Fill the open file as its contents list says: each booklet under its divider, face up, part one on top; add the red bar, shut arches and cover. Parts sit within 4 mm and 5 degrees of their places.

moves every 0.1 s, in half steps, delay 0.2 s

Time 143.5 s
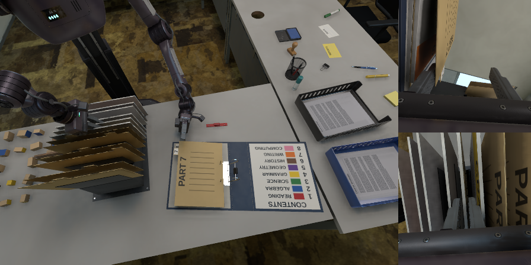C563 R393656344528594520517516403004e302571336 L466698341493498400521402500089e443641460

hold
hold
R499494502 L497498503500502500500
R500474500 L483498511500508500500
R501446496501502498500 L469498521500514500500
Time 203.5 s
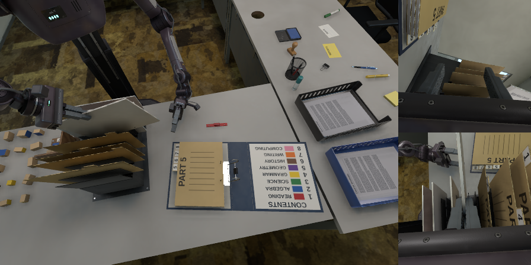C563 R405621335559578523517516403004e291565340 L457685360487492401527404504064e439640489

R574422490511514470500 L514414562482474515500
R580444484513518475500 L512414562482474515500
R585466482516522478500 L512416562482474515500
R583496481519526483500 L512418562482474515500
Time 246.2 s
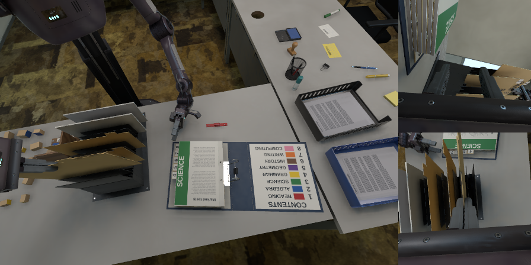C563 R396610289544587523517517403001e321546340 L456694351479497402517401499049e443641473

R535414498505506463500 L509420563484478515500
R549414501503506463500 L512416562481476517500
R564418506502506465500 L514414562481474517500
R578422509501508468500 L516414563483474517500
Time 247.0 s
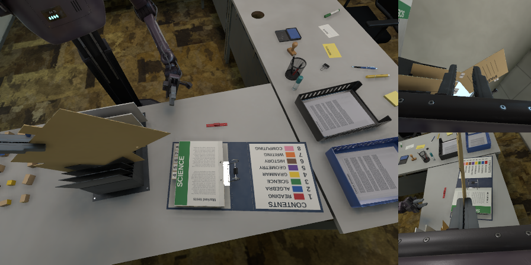C563 R423577291582554518514513402001e315553337 L460659379516474405535411530026e416638507

R594526534507526488500e512550490 L509440546487482512500
R581550534510528489500e512556491 L506458532490486509500
R568568535513530492500e509558493 L502478518
R559582536515532493500 L500494506497498501500
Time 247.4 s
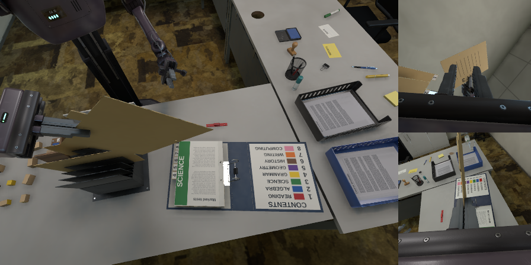C563 R444581297589545505497517402001e318563335 L462646389531468410538418542026e403633512

R552586540519530494500
R543590545521528495500
R539584550523526495500
R537584556525524494500e525556507
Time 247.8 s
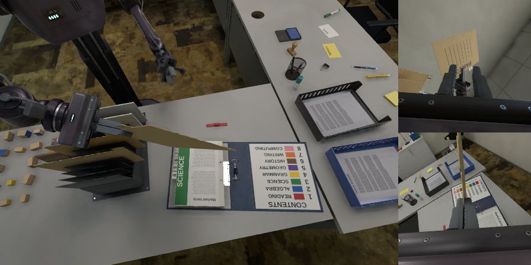C563 R457602307590542489473533410001e321576335 L463646389532467411538418543026e402633512

R537576562526522492500e526552509
R537574569528518493500e529552513
R535568574530516494500
R535560581530516494500
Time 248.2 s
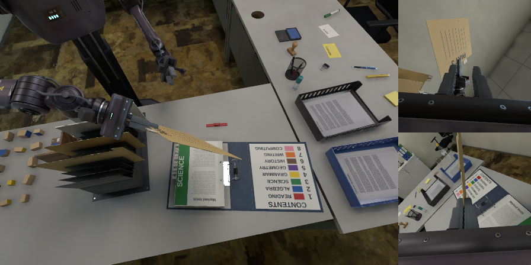C563 R464617318590541483463550422001e326588337 L462646389532467411538418544026e402633512

R537552586531514492500
R538546590533510491500e535550526
R535536591533508491500e534542525
R532528588529506491500
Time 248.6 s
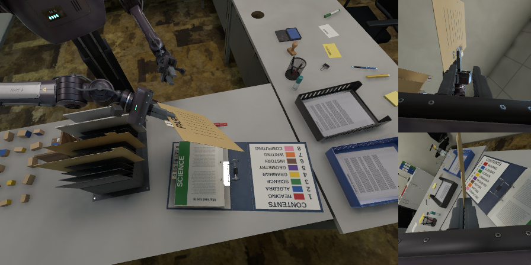C563 R474630339590540484459571444001e333600342 L463646389532467411538418544026e402633512

R525520573522504491500
R516510550517502493500
R506502525
hold
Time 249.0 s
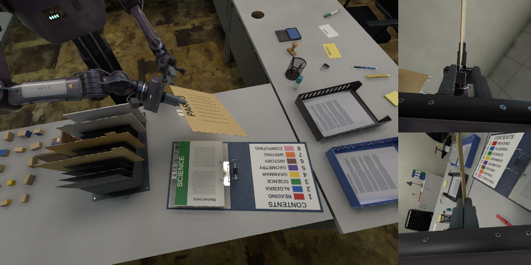C563 R479634352592538488461581456001e339608347 L463646389532467411538418544026e402633512

hold
R496498501501500498500
hold
hold
R498496499
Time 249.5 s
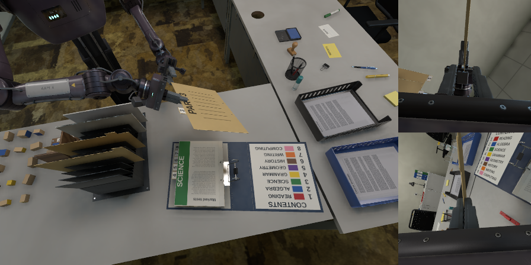C563 R479635353592538488461582457001e339609348 L463646389532467411538418544026e402633512

hold
hold
hold
L502492484
L508486467
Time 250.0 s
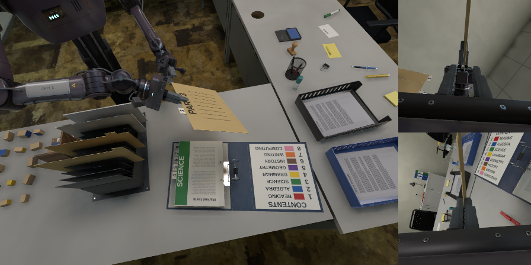C563 R479635353592538488461582457001e339608348 L463646389532467411538418544026e402633512

L513482458
L514482456
L512482460
L508484467
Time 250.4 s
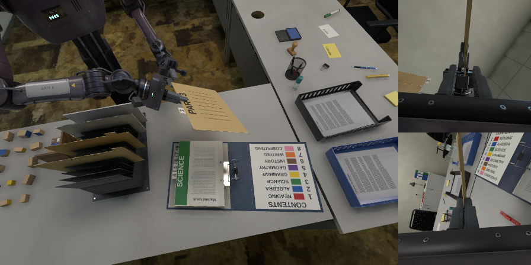C563 R479635353592538488461582457001e339608348 L465643382532467411538418544026e405637506

L502492482
hold
hold
L497496501500500500474
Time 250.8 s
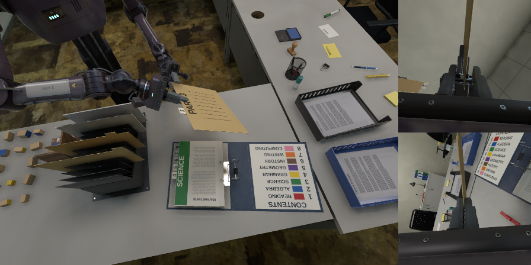C563 R479635353592538488461582457001e339608348 L467641376532467411538418544026e407639503

L497498501
L497498501
hold
hold
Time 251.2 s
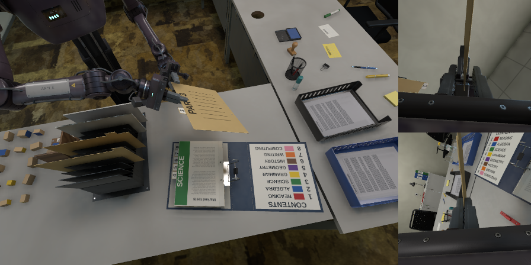C563 R479635353592538488461582457001e339608348 L467641376532467411538419544026e407639503

hold
hold
hold
R497498501500500500521
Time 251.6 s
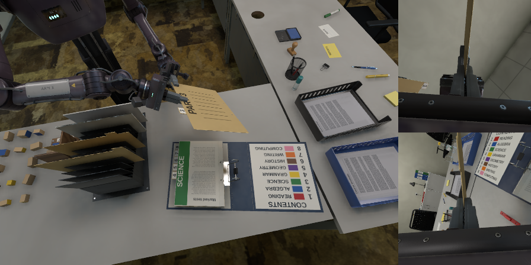C563 R479635353592538488461582457001e339608348 L467641376532468411538418543001e407639503

hold
hold
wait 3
R494498500 L497498501
R485492499 L503500503
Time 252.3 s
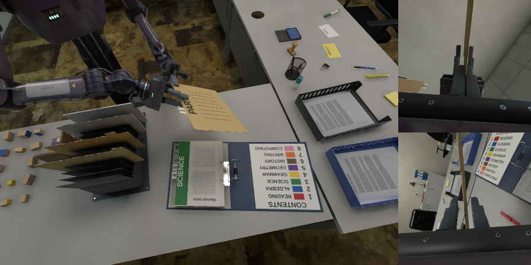C563 R479634353592538488461582457022e339608348 L467641376532468411538418543001e407639503

R475486498 L509504503
R465480496e473490486 L516508504
R460478494 L517514500501502498500
R468480495 L506530483506508494500
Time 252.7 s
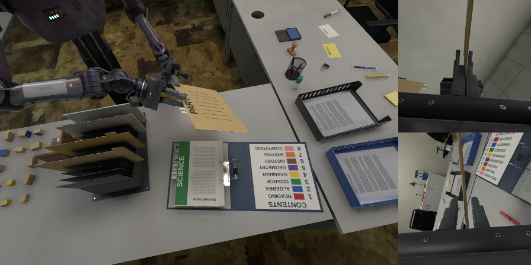C563 R475632353592538488461582457022e335608346 L470642377532468411539419543001e408640503

R478488496 L492548463513512488500
L484564445517516483500
R496498501 L479576433522520480500
L478580431523522478500
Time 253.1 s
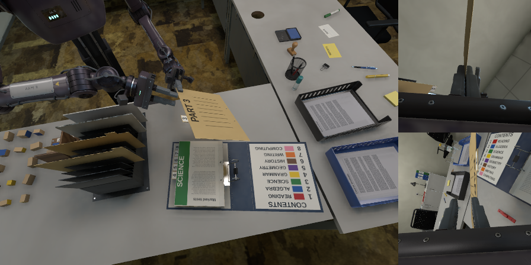C563 R470629351592538488461582457022e330607344 L469653369522473406535412533001e418642498

L479580433523522478500
L476582436522520480500
L474584437521520482500
L470582440516516485500
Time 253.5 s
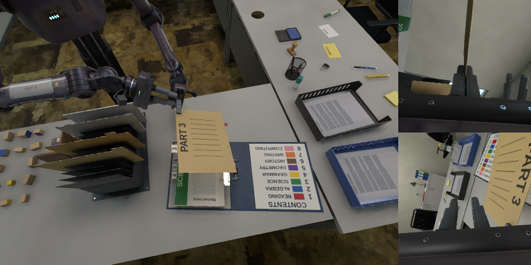C563 R470629352592538488461582457022e330607344 L466669355505486401526405514001e433643486

L470578449513510488500
L469562461509506493500
L475542476
L484520490
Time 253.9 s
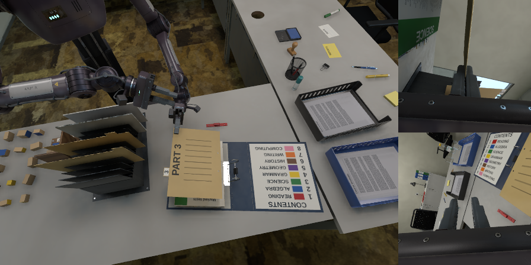C563 R470629351592538488461582457022e330607344 L460688342493499400517401500001e439643471

hold
hold
hold
hold
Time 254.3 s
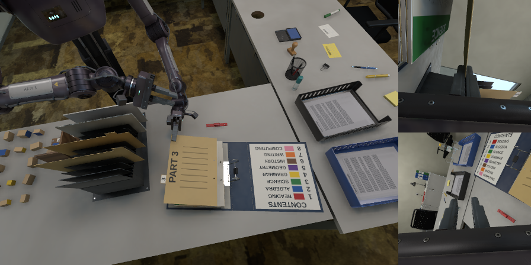C563 R470629352592538488461582457022e330607344 L458691341493499400517401500001e438644469

hold
R496498499
hold
hold
hold
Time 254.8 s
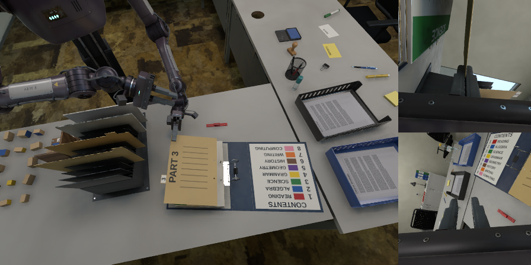C563 R470629351592538488461582457022e330607344 L458691341493499400517401500001e438644469

R496504501496492501491 L511500500
R491510501490484503500 L522500499
R484512498487478506500 L528500499
R475514498487472508500 L526502499
R468510495486468510500 L519504500498498499500
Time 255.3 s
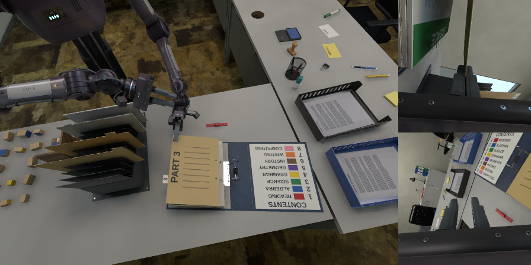C563 R469631351592539494464579450022e328605343 L461691340493499400517401500001e440643467

R462504493483468511500e483460481 L508508501
R455498490483468511500e481454481 L502510501
R449496488485468512500 L499512502
R442494485484468514500 L497520501
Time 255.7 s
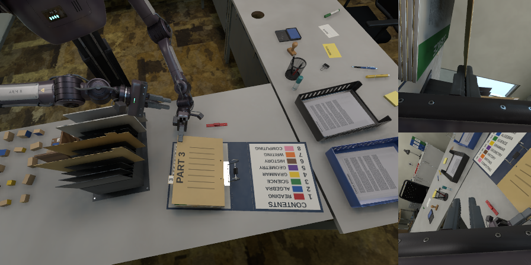C563 R462633349589545510472569434013e324597339 L465693340494498400517401500001e441642464

R437492486484468515500 L497520501
R430490488484470515500 L497512501
R423492489483472517500
R416496491482472519500
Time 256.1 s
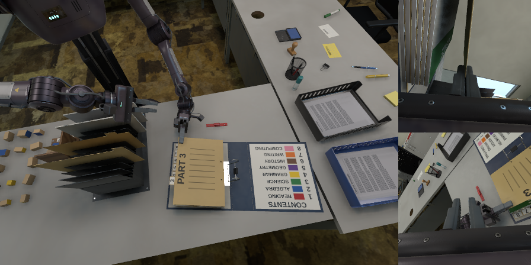C563 R449632346579556524483558421013e318588336 L465698340494499400517401500001e441642460

R413498494482472519500e472452496
R408502496481472519500e469454497
R403508499480474520500e469460497
R399514502479476522500e467466503
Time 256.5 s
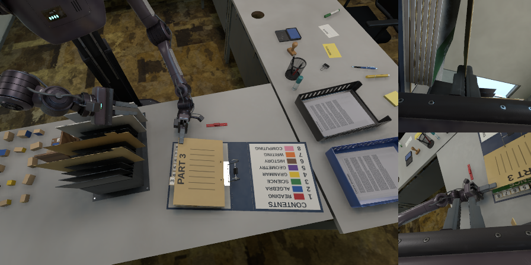C563 R431631344565570531494545411013e310578335 L465698340494499400517401500001e441641460

R396516505479476522500e465470502
R393520508479476522500e462472505
R392528510479478522500
R396534511480478520500
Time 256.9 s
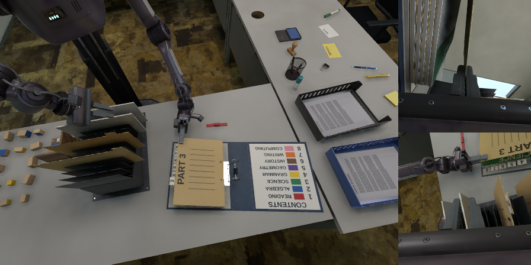C563 R406635344545585528506529404013e301572336 L465698340494499400517401500001e441642460

R404538512481480519500
R430538511486488514500 L499498502
R458534510492494510500
R480520508496496505500
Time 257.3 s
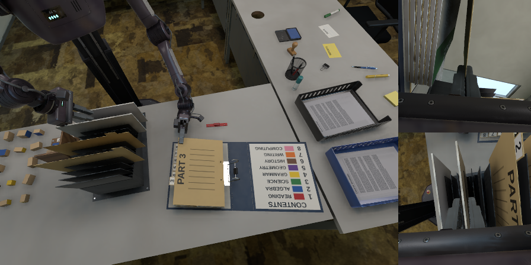C563 R387642345531592522516518403013e292571339 L465698340494499400517401500001e441642460

R495506502
hold
hold
hold
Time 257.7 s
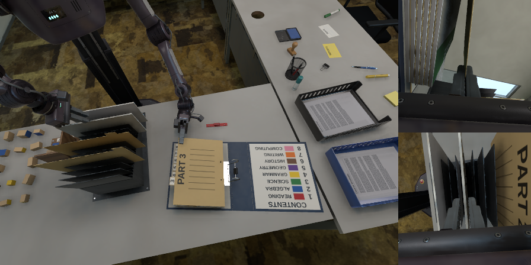C563 R384646346528594520517516403013e291571339 L465698340494499400517401500001e441642460

hold
R501498504
R502498505 L501496504
hold
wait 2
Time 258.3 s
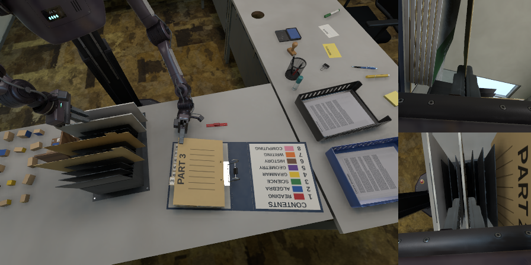C563 R384646346528594520517516403013e291571339 L465698340494499400517401500001e441642460

R499514504 L499498502500500500539
R497530508
R497538509
R499538508
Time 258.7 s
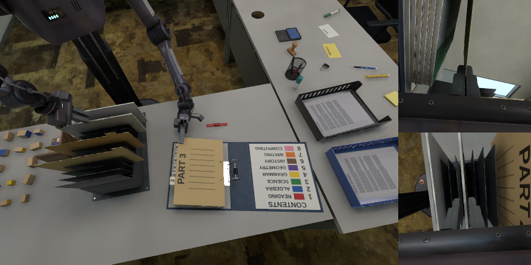C563 R384649347528594521517516403013e292573339 L465698340494499400517401500001e441642460

R499538508
R499532508e508506496
R498518506
hold
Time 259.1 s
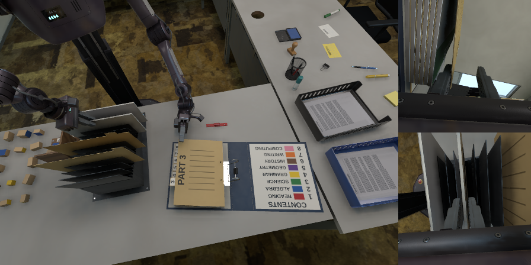C563 R384658348528594521517516403013e292575339 L465698340494499400517401500040e441642460

hold
R499498504500500500487
hold
hold
hold
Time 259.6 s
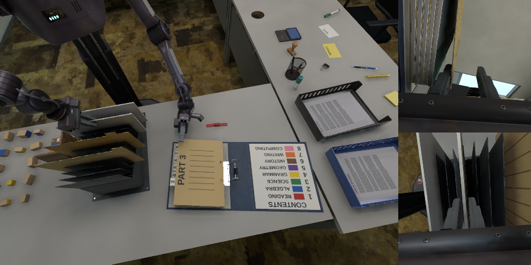C563 R384658348528594521517516403009e292575339 L465698340494499400517401500040e441642461

hold
hold
R499494502 L497496503500502500500
R502476501 L483498511500508500500
R507450498499500497500 L468498518500514500500
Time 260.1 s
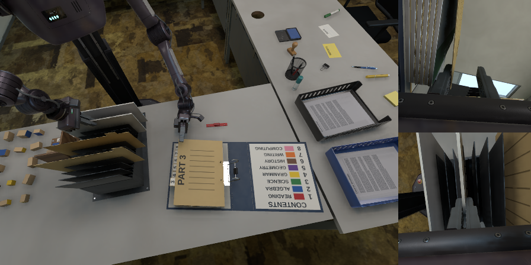C563 R384657348528594521517516403004e292575339 L465698340492499400517401500040e442642461

R518424498500502494500 L459498526500518500500
R530408498502502490500 L457496531498518499486
R549404501502502482500 L470484547497512501500
R565410502504504476500 L486468561497504503500
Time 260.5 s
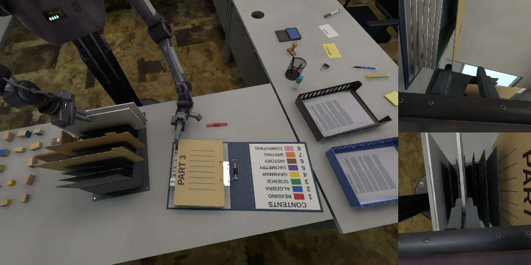C563 R388643347532593520517516403004e292571339 L457697345482499402516401498040e443642465

R577418504506504472500e515486495 L499448568493494508500
R586422503505506468500 L508430567487484512500e458500587
R589424500506508466500 L511420564484478515500e442502583
R586428497508508467500 L512414562484476515500e436500577
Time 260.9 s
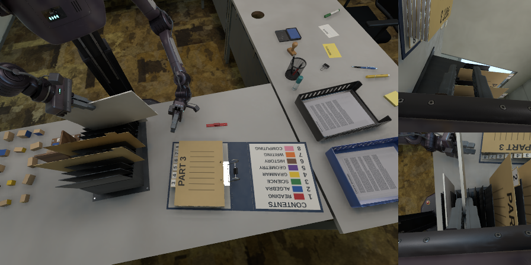C563 R404625348551583522517516403004e294568338 L456687358486493401522403504026e439641484

R588426491510508467500 L512412562483476517500
R588430487513512469500 L514414562481476519500
R587440483517518472500 L514416562481474519500
R586450480517522476500 L514416562481474517500
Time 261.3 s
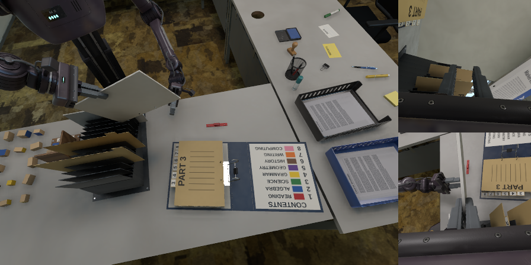C563 R424610346570567524514520403004e300570337 L459669372505480402532407520026e424640501

R582468479519524481500 L514418562483476517500
R580484478520526486500 L511424559484478515500
R574500478521528488500 L509440546487482512500
R569512480524528492500e549524499 L507458532490488509500
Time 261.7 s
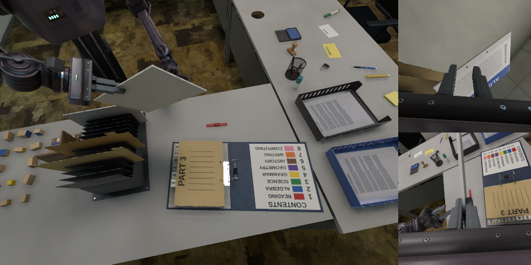C563 R445602341584552518498535406004e311574335 L462650386527470408538416539026e407635510

R566522483523528495500 L502478518494494504500
R562526488523530495500
R557534495523528495500
R554540503525528496500
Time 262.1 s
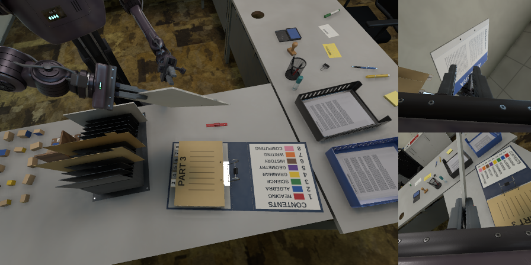C563 R459607337588546508480551416004e322580335 L463646389531468411539418543026e402633512

R550544509525528494500
R544548518524526494500
R541554528525526494500e537548520
R538560537526526492500e536552524
